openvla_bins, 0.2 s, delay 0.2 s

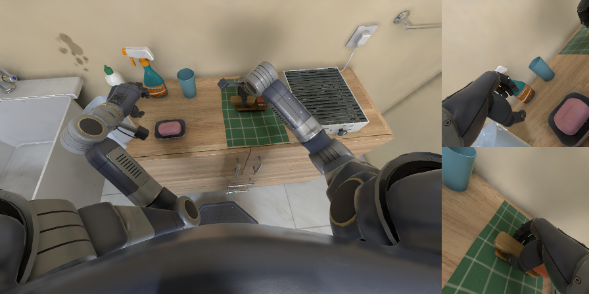R 87 -195 683, 0 43 90, -6 -90 43, 31, tips 14 24 124, 21 70 125, 3 70 125, -13 69 122, -27 67 110. L -261 -143 560, -5 -5 100, -23 97 3, 43, tips 15 -18 124, 21 -76 125, 4 -76 125, -12 -77 122, -27 -79 109. Base. Head -5 64. Camera 1394, 0 -44 -90

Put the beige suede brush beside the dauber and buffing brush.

128 128 129 128 128 128 95 128 124 128 128 131 128 128 131 128 128 131 128 128 131 128 128 128 128 128 128 128 116 128 128 128 128 128 128 128 128 128 128 128 128 128 128 128 128 128 128 128 128
